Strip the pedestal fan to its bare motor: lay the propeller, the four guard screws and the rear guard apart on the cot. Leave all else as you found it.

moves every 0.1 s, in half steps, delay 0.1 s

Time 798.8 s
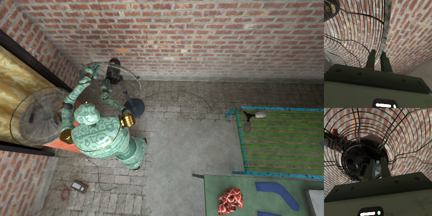C566 R338827478504497600438421501009e396838384 L343752471538498593495400499016e273786378

R498498499496504393500e517486527
R500498500497504389500
R500498500497504389500
R500498500497504389500e517482527
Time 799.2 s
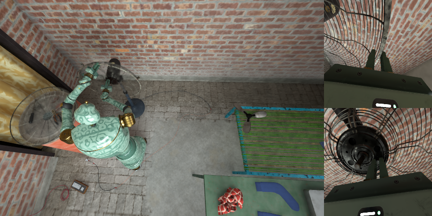C566 R338827478504497600402481503008e399836388 L343752471538498593495400499016e273786378

R500498500497504389500
R500498500497504389500
R500498500496504386500e513478529
R500498500497504389500
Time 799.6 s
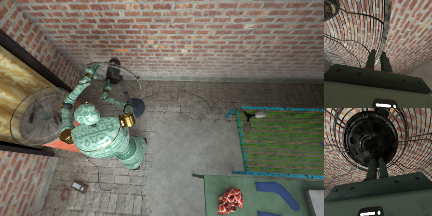C566 R338827478504498600427569505009e403831395 L343752470538498593495400499016e273786378

R500498500497504389500
R500500500497504389500e509472529
R500500500497504389500
R500500500497504389500
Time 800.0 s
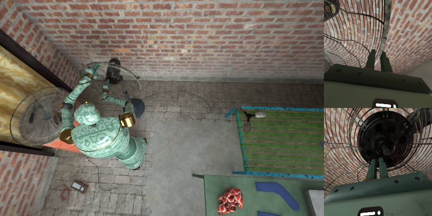C566 R338827478504497600502600503009e405826401 L343752470538498593495400499016e273786378

R500500500497504389500e504468525
R500500500496504390500
R500500500494504389500
R500500500495504388500e501464523
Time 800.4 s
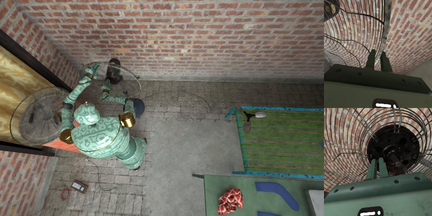C566 R338827478504497600568573499009e405821404 L343752470538498593495400499016e273786378

R500500500497504389500
R502500501496504390500
R502500501496504390500
R502500501497504389500e493460520
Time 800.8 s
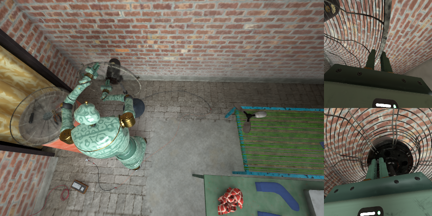C566 R338827478504497600599487496009e405812410 L343752470538498593495400499016e273786378

R502500501497504389500
R502500501496504390500
R502500501496504390500
R502500501496504396500e485458511
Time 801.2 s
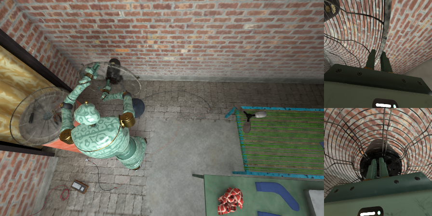C566 R338827478504497600557418495009e403804413 L343752470538498593495400499016e273786378

R502500501497504436500
R502500501498502476500
hold
hold
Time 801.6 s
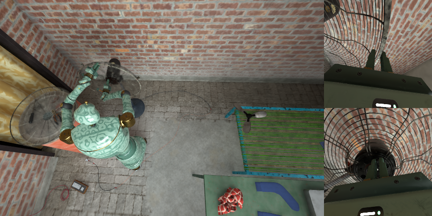C566 R338827478504497600530405496009e401800414 L343752470538498593495400499016e273786378

R502500501500498547510
R502500501502496596509
R500498500504496614500
R498498496505496612500
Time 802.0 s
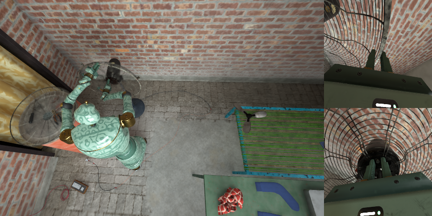C566 R338827478504498600576435495018e404806412 L343752471538498593495400500016e273786378

R500498497503496611500e507536488
R501498498504496610500
R500498497506496611500
R500498497505496612500e503534482
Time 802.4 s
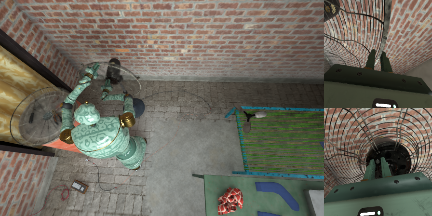C566 R338827478504498600599513496018e405814408 L343752471538498593495400499016e273786378

R500498497503496611500
R500498497504496610500
R500498497504496610500
R500498497504496610500e498528479
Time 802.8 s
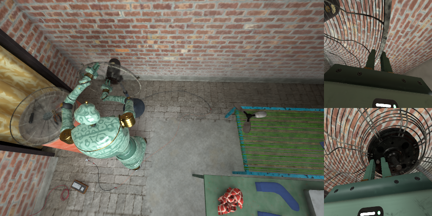C566 R338827478504498600565576499018e405820405 L343752471538498593495400499016e273786378

R500498497505496612500
R500498497505496612500
R501498496504496610500e495526476
R500498497504496610500
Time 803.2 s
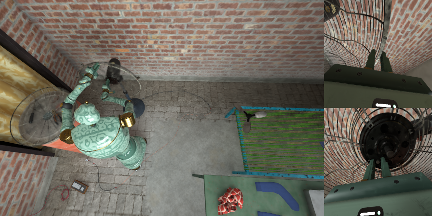C566 R338827478504498600477597503018e404828399 L343752471538498593495400499016e273786378

R500498497503496611500
R501498498503496611500
R500498497504496610500e489518477
R500498497506496611500
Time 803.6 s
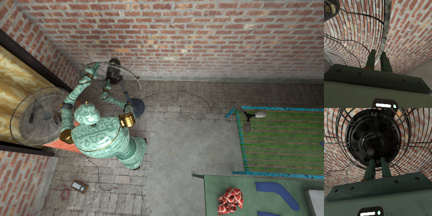C566 R338827478504498600412548505018e402833393 L343752471538498593495400499016e273786378

R500498497504496610500
R500498497503496611500
R500498497503496611500e486514478
R500500497504496610500
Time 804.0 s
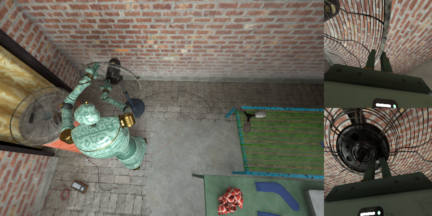C566 R338827478504498600406467503018e398836387 L343752470538498593495400499016e273786378

R501498498506496611500
R501498498505496605500
R500498497502498566500
hold
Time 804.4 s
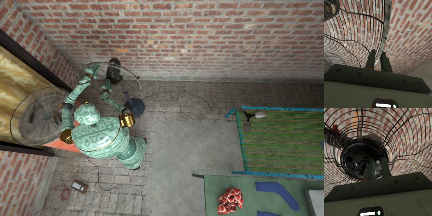C566 R338827478504497600449414500018e395839382 L343752471538498593495400499016e273786378

hold
hold
R501498498500502453482e513494517
R501498498498502407500
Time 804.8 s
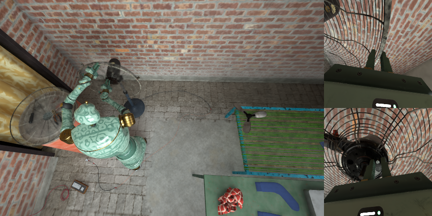C566 R338827478504497600439421500016e396838383 L343752470538498593495400499016e273786378

R501500498496504390500
R500498500497504389500e517484527
R500498500497504389500
R500498500497504389500
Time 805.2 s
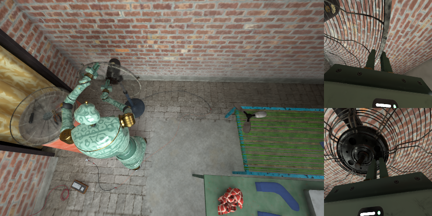C566 R338827478504497600400491504009e400836389 L343752471538498593495400499016e273786378

R500498500497504389500e516480529
R500498500497504389500
R500498500497504389500
R500498500497504389500e513476529
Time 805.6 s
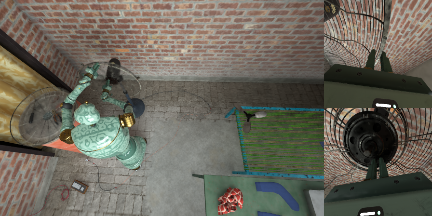C566 R338827478504497600427568505009e402832394 L343752471538498593495400499016e273786378

R500498500497504389500
R500498500497504389500
R500498500497504389500e507472527
R500500500495504388500
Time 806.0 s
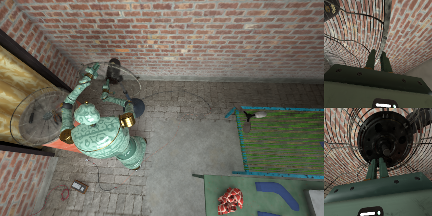C566 R338827478504497600492600503009e404828399 L343752471538498593495400499016e273786378

R500500500495504388500
R500500500496504390500e504466525
R500500500497504389500
R500500500497504389500
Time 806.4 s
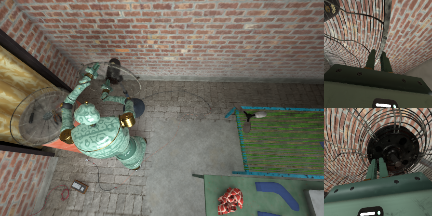C566 R338827478504497600576565498009e405819405 L343752471538498593495400499016e273786378

R502500501496504390500
R502500501494504389500e498460523
R502500501495504388500
R502500501497504389500
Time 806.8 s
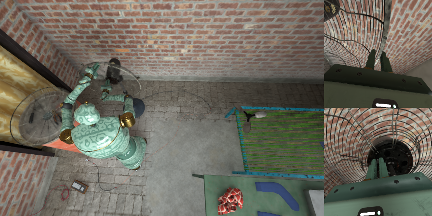C566 R338827477504497600599487495009e405812410 L343752470538498593495400499016e273786378

R502500501497504389500
R502500501495504388500e488458516
R502500501494504389500
R502500501495504398500
